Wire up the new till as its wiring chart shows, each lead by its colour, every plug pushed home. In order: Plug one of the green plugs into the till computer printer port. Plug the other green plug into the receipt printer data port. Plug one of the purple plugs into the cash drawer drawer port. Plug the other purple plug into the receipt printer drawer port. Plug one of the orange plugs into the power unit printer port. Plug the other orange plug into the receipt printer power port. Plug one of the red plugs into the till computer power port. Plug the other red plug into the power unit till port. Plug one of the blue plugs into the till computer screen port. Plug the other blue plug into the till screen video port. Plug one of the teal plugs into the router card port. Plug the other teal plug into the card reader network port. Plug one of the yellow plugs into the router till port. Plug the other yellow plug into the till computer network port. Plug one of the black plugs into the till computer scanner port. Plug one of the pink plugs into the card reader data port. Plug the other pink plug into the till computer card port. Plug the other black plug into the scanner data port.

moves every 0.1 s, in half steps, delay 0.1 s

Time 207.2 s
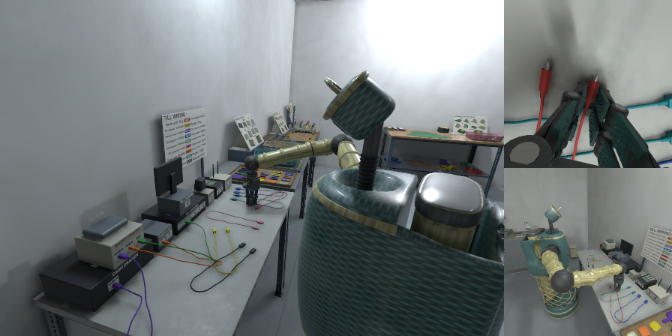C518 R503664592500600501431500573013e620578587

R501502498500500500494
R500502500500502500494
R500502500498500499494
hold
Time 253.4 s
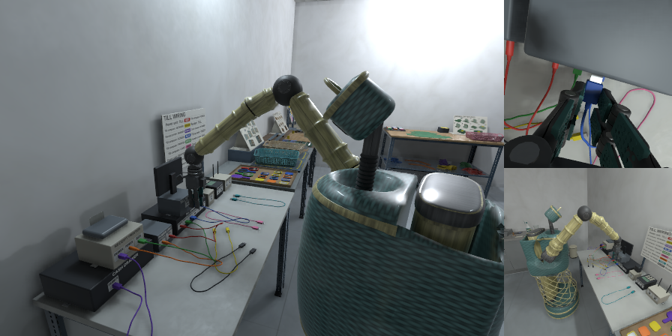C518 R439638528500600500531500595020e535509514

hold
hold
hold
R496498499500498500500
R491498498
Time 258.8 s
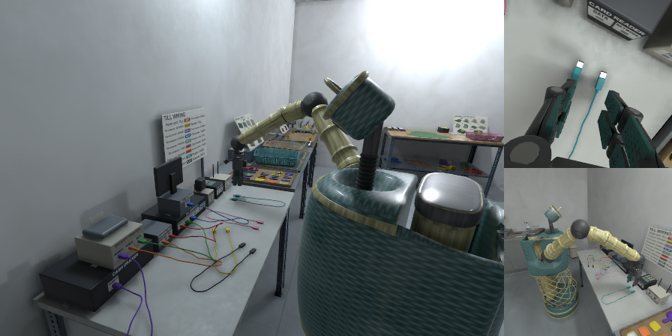C518 R484644614500600500514500599042e573525559

R513560525
R506546509
R502528501
R498510499
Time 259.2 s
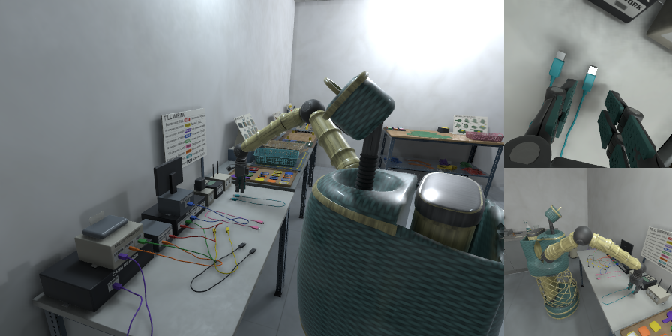C518 R486656619500600500513500599042e573533564

hold
hold
R498498496
hold
hold
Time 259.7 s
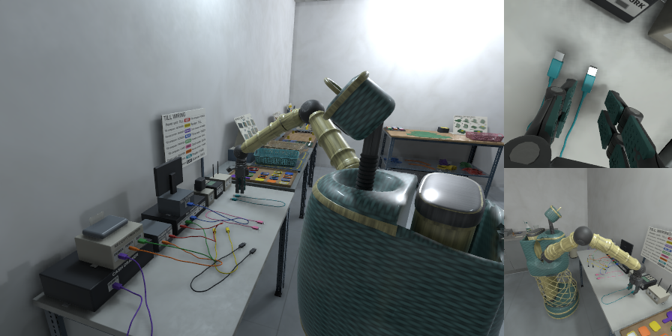C518 R486657619500600500513500599042e572534564

R498498499
hold
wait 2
R501510496498500499493
R500522493498502499489
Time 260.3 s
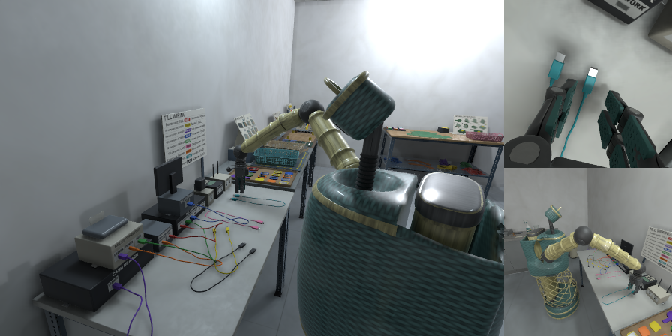C518 R486657619500600500513500599042e572534564

R500532493
R502534497
R504530498
R501524498
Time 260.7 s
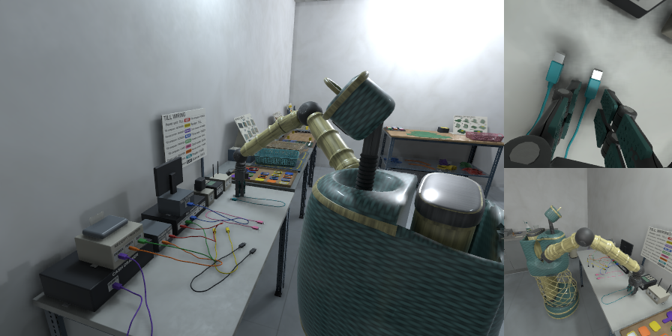C518 R486663618500600500514500599031e570536565

R498512499
R498504499
R498504499
R498504499501502498490
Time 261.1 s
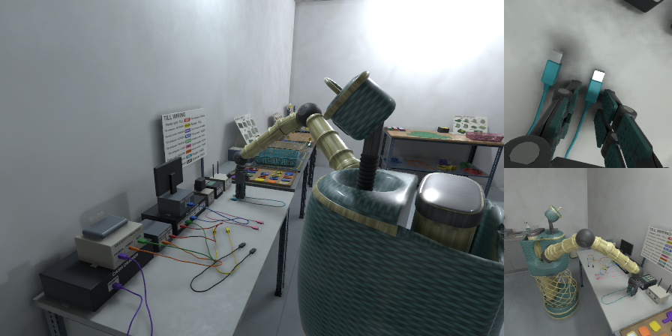C518 R486666618500600500514500599031e569537566

R497504498501502498490
R498504499500500500470
hold
hold
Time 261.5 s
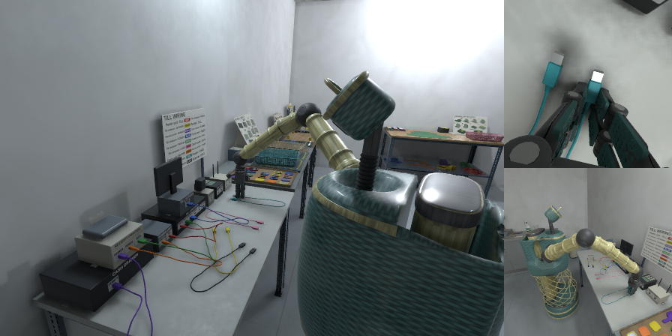C518 R486666618500600499514501599014e569537566

R502504501
hold
hold
R500490503
R501470506
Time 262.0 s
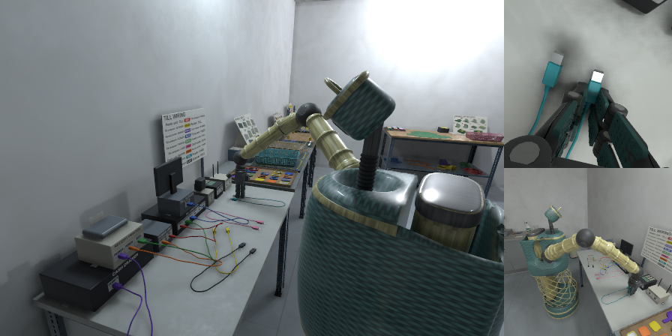C518 R486666618500600499514501599014e569537566

R497440510501502498500
R497418518e519476492
R494418528500504500500e516484495
R494432541500506500500e507494498
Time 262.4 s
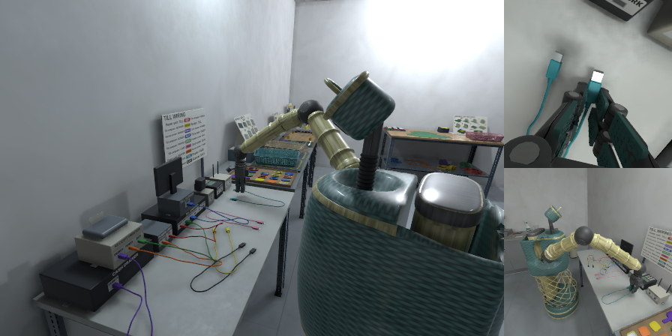C518 R486655620501600500515500599014e571533564

R495454556500508500500
R496470568500512500500
R502490574500514500500
R502504574500512500500
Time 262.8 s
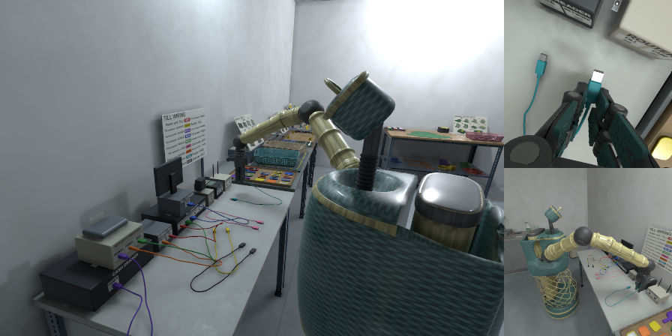C518 R485643632500600499522500598014e571535565

R499516564502510501500
R494522548503508500500
R493520530
R491518518
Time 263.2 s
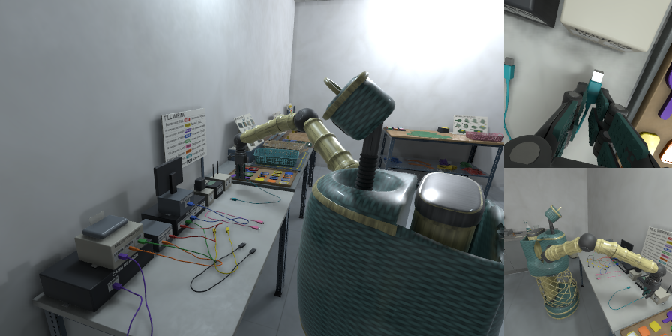C518 R485646646501600499529501596014e566545569

R487532518
R481546518
R481548516
R486534509502502501500
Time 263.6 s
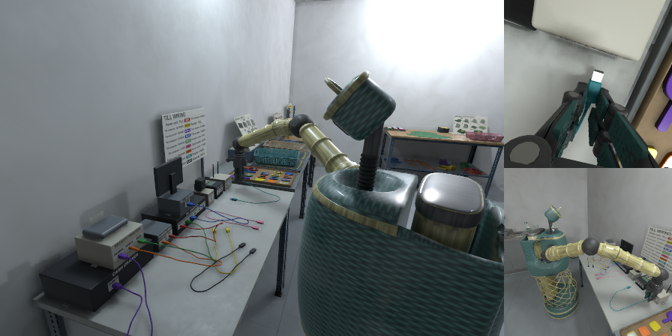C518 R482653650501600499529500596014e561553571

R494514501
R495502496
R497498498
hold
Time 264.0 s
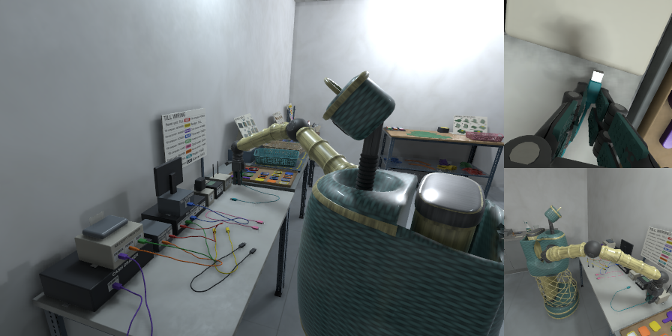C518 R480658651500600500530500595014e559556571

hold
hold
R501498498
R502498501
R503498502
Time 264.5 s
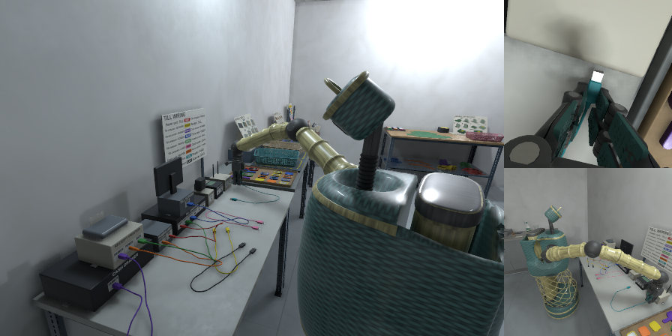C518 R480658651500600500530500595014e559556571

hold
R501498498
hold
R498498499
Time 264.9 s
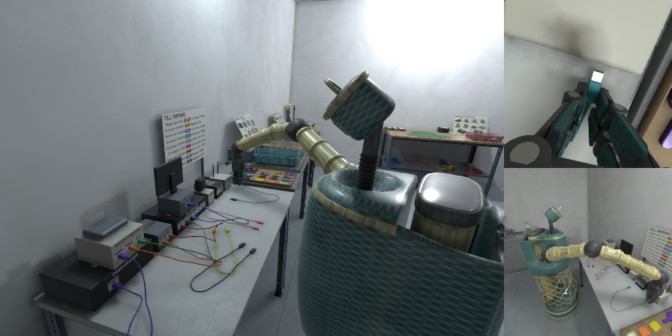C518 R480658652500600500530500595014e559556572

R496500499
R491500498
R488500499
R488498499
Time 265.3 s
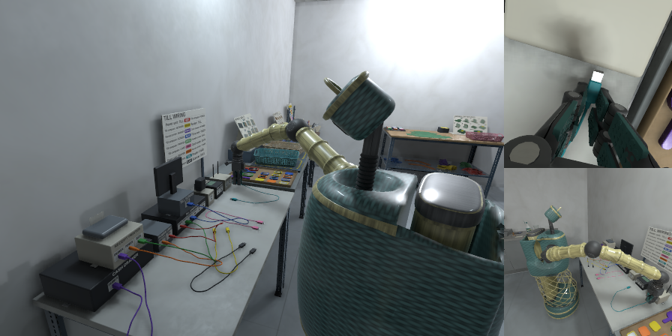C518 R479658652500600500530500595014e558557571

R489500502
R488498503
R486498502
R483498502
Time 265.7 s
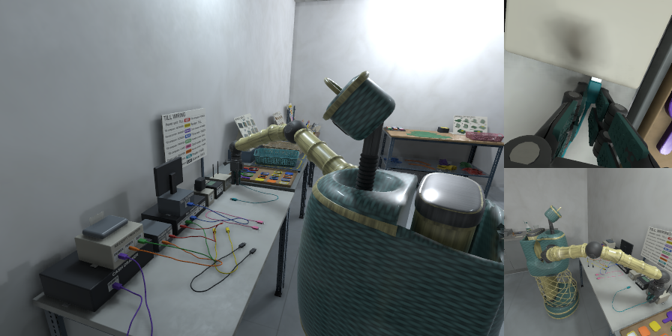C518 R477658652500600500530500595014e556559571

R480498503
R482498501
R480498503
R482498501
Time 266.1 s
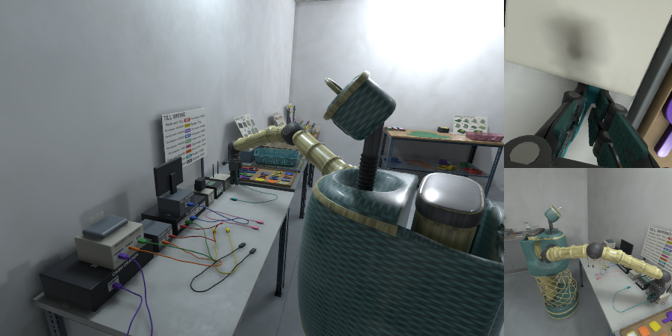C518 R475658653501600500531500595014e553561571

hold
hold
R491500498
R494500498
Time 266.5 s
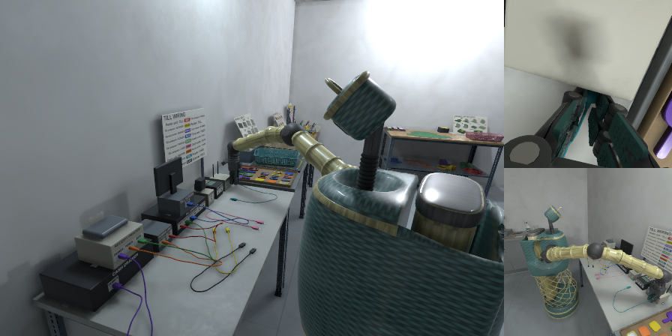C518 R475658653502600500531500595014e552562571

R497498498
R498498496
hold
R500498497
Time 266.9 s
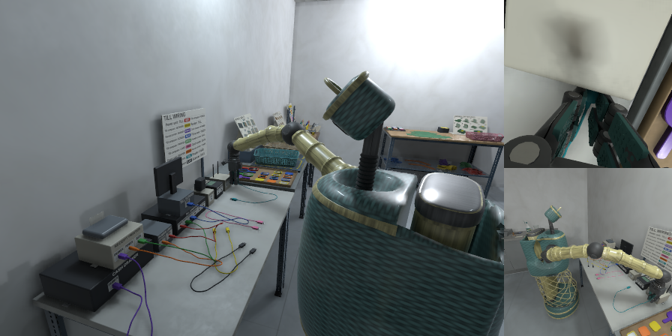C518 R475658653501600500531500595014e553561571

hold
hold
R498498496500498500514
hold
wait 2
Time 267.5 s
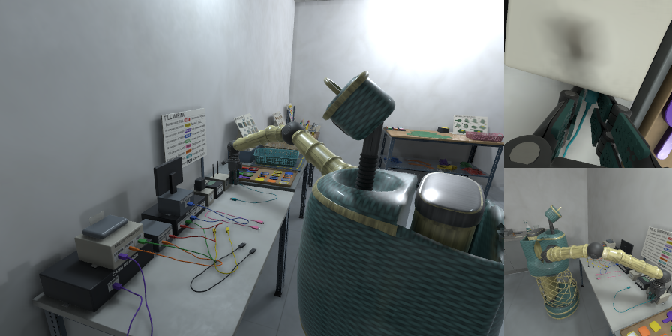C518 R475658653501600500530500595028e553561571

R504492498
R508478496
R518462486500500500506
R530452470e545442497
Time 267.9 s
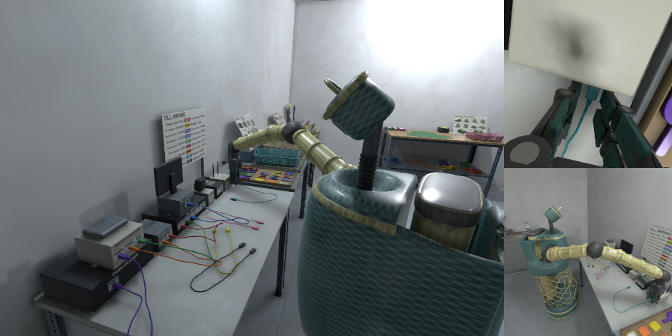C518 R476656653501600500530500595028e555559571

R538454453500500500513
R536462437
R525474424498498499500
R510484414498496499500
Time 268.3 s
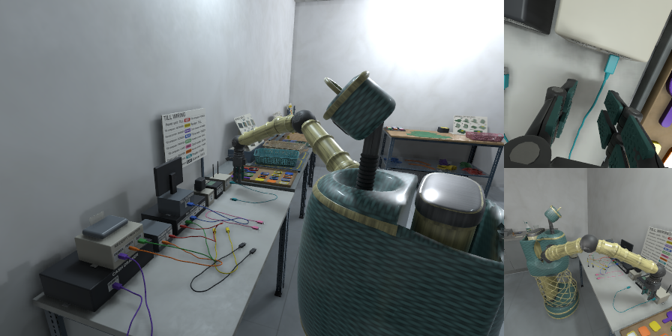C518 R483648644500600501530499595041e565544568

R498492410498496499500
R486496402498496499500
R485502404500496500503
R491510416499496502500
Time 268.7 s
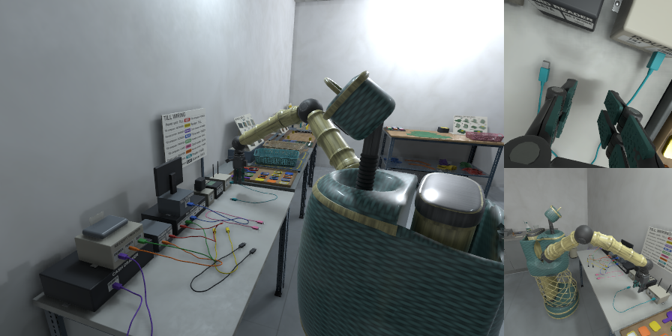C518 R483645624500600500527500596041e569531562

R497512438e506482489
R502510464e505494496
R502516474498498499500e500498497
R503530470e493502500
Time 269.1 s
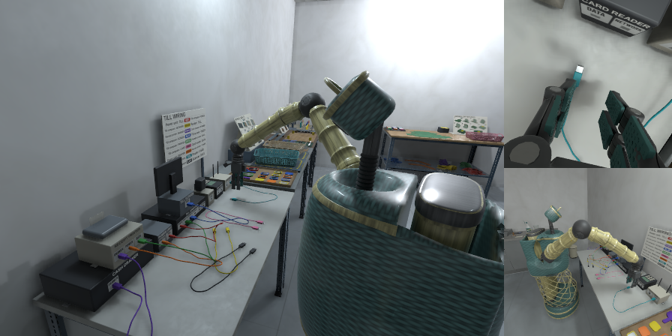C518 R482648611500600500525500597044e570526558

R502540471e490506503
R502540484
R501528496
R500512500
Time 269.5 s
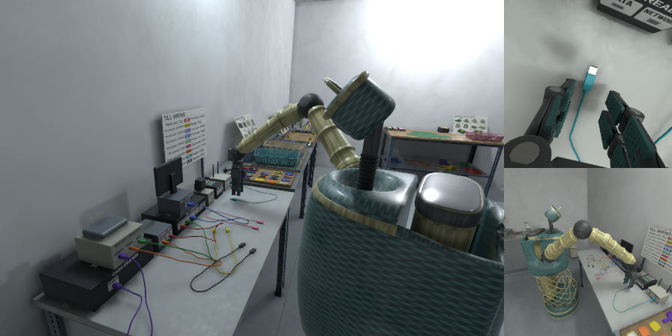C518 R482655605500600500525500597044e568527558

hold
hold
hold
R500512497500502500491
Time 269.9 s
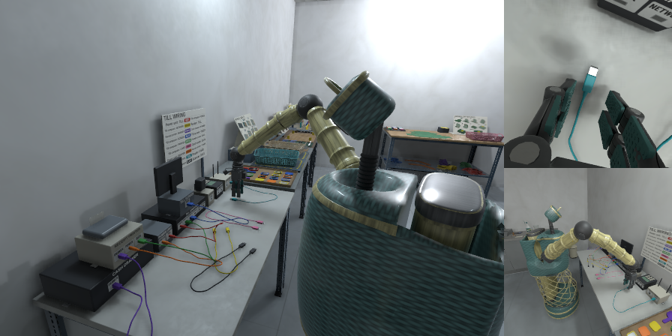C518 R482657605500600500525500597044e568528559

R498522493500504500487
R500532493500504500500
R501534496
R500530497500502500500
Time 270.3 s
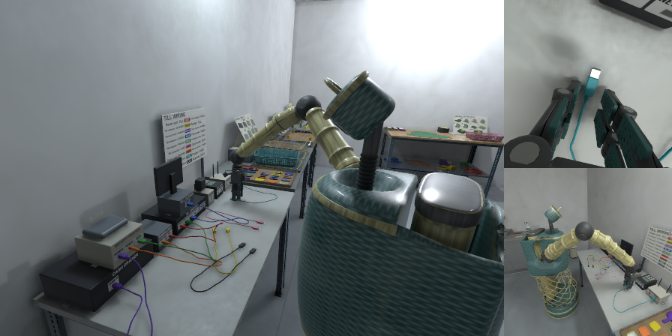C518 R482661605500600500527500596031e566529559

R498522499
R498512499
hold
R498506499
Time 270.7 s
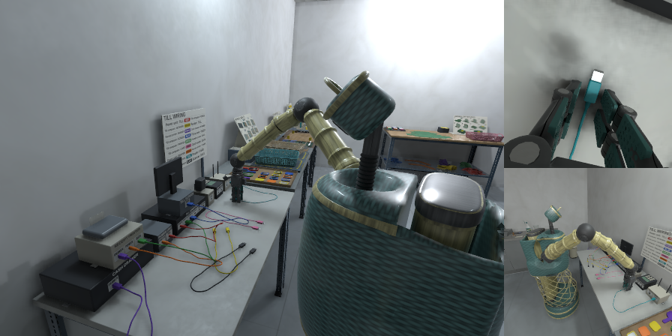C518 R482666604500600500528500596031e564531560

R498506499500500500469
hold
hold
hold
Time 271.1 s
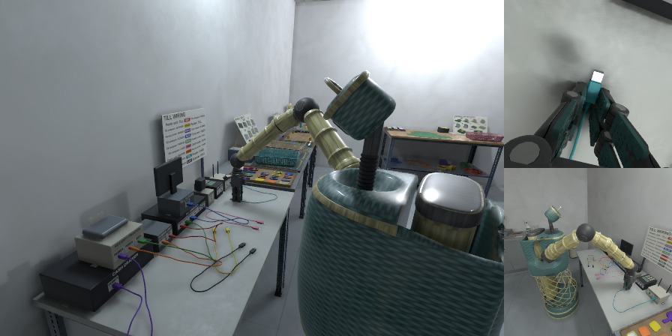C518 R482666604500600499528501596014e564531560

hold
hold
R497490500
R496474505
R490456517
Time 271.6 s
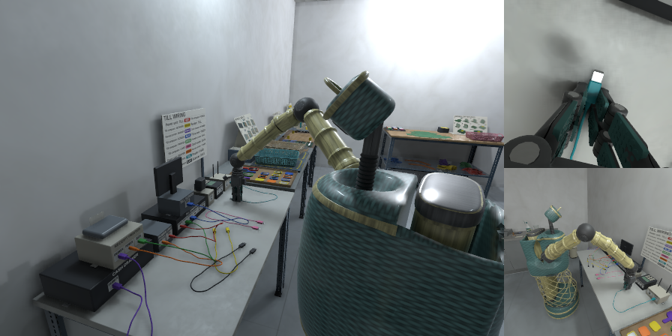C518 R482665605500600499528501596014e564531560

R483450530500502500500
R471456545
R463468552500504500500
R461488548e474534511
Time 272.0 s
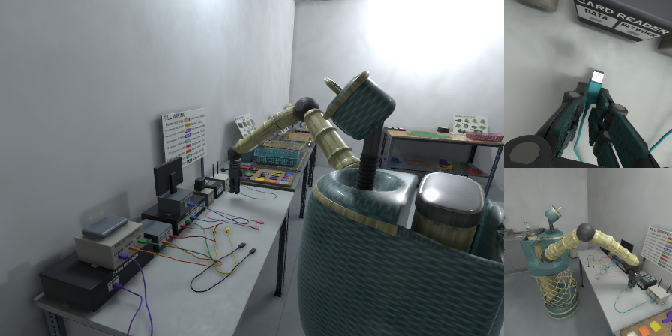C518 R477655612500600499529501596014e564531560

R463504539e473538512
R473520525e474534511
R483524512e481524506
R492516504e490512503
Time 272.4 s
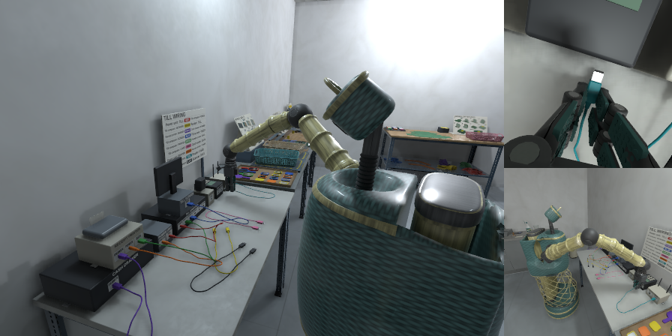C518 R470657620500600499530501595014e558538562

R496504499e497504500
R497498498e501498498
hold
hold
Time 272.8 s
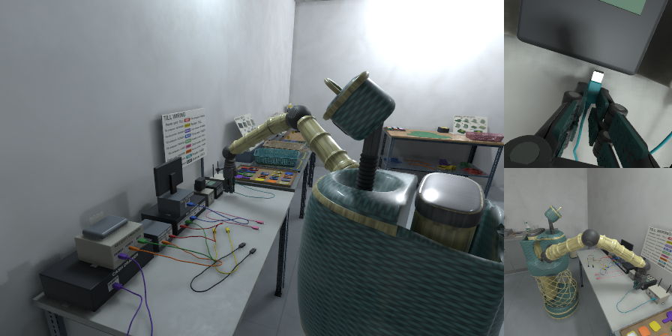C518 R470658620500600500530501595014e557540562

hold
R497498498
R491498498500502500500
R490498503
R489500504
R488500503
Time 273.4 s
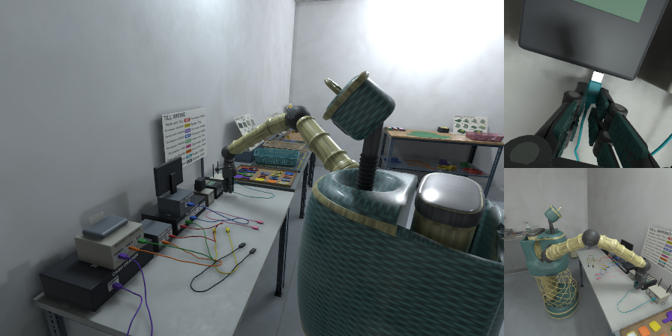C518 R468658620500600499531501595014e556541562

R486500502
R485500504
R482500504
R482500504
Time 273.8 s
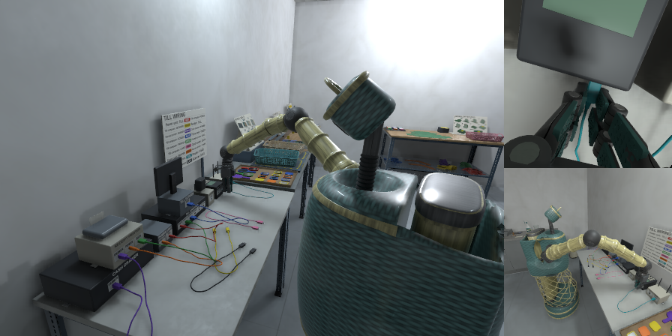C518 R466658621500600499531501595014e553542562

R482500504502500501500
R485500504
hold
R492500501
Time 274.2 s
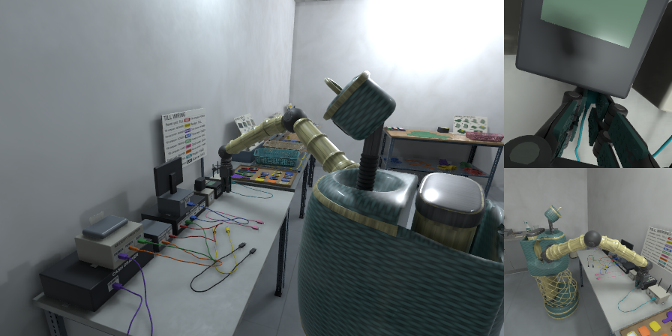C518 R464658621501600499530500595014e552544562

R496500499
R498500499
R501500498
hold
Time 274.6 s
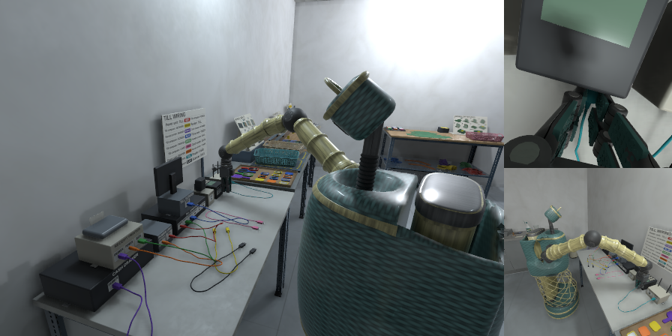C518 R464658621500600500531500595014e552543562

R503500500
hold
hold
R501500498500500500514
hold
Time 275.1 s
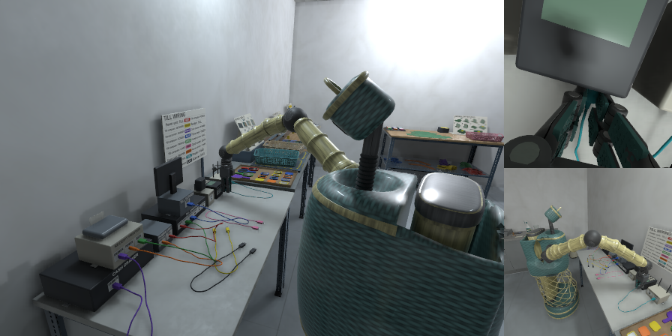C518 R464658621500600500530500595014e552543562

hold
hold
R502490497
R508474493
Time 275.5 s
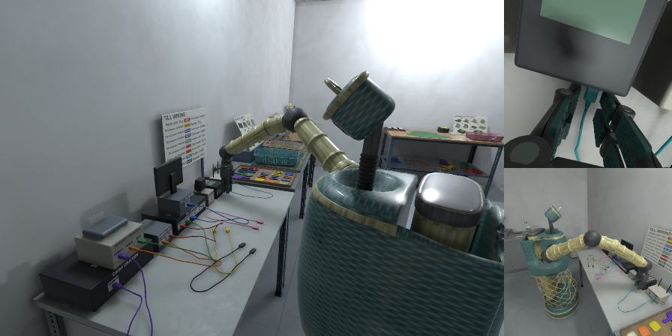C518 R465658621500600500530500595028e553543562

R513458482
R513446462500502500503
R512440441500504500505e528440473
R510440420e529432465
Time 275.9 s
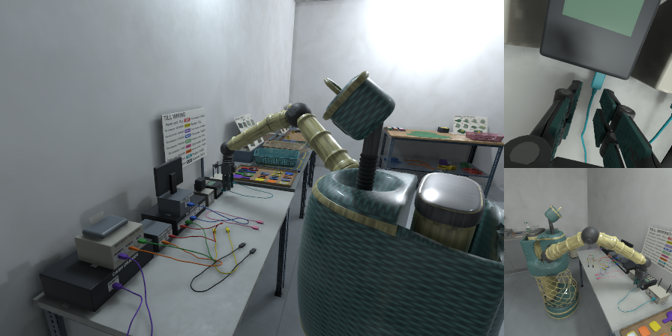C518 R467651617500600500531500595029e557535559

R512442408498504499504e527428458
R514442402498504499500e526428452
R513448400498504499500e524432448
R511456396498506499500e521438446
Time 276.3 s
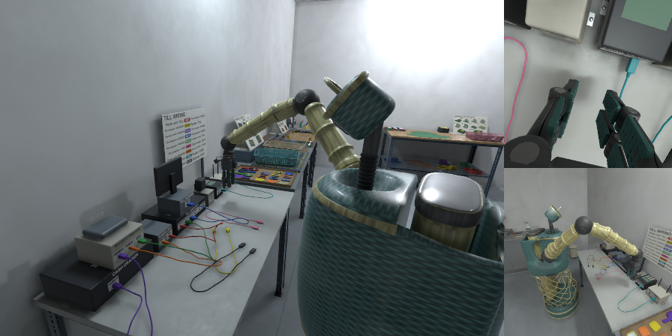C518 R470638599499600500534500594037e563520550

R509464392498508499503e517442445
R509472389498506499500e511446443
R510482387498506499500e506450442
R507492385498508499500e499456442
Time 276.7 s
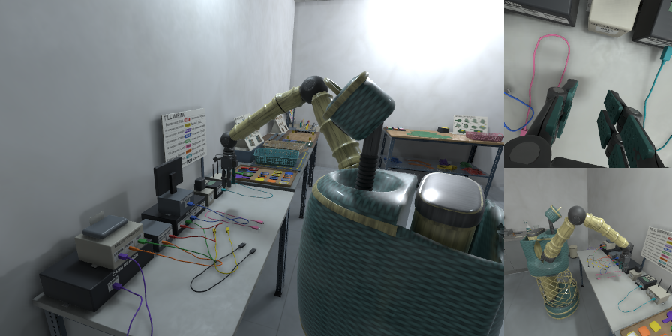C518 R472630576499600500538500593040e567507538

R507496385498508499500e495460441
R507498385500508500500e493462440
R507500385500508500500e492466438
R505500384498508499500e490470437
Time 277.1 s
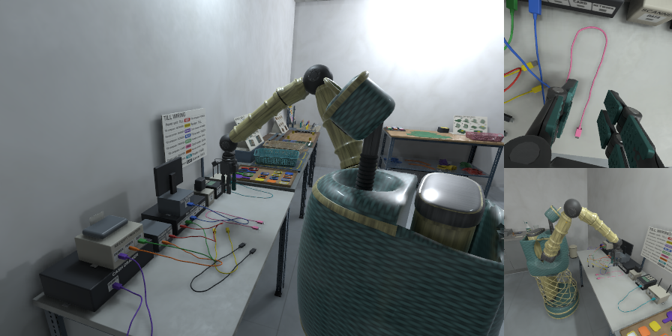C518 R474629551500600501543500590040e566497524

R505500384498508499500e491472436
R507500385498508499500
R507500385498508499500
R506500386497508500500
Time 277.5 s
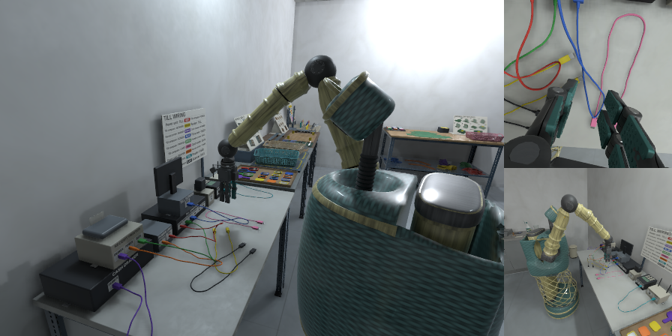C518 R476629527500600501549499587040e564490509

R506500386499508502500
R507500385500508500500
R508502383498508499500
R507506385497508500500
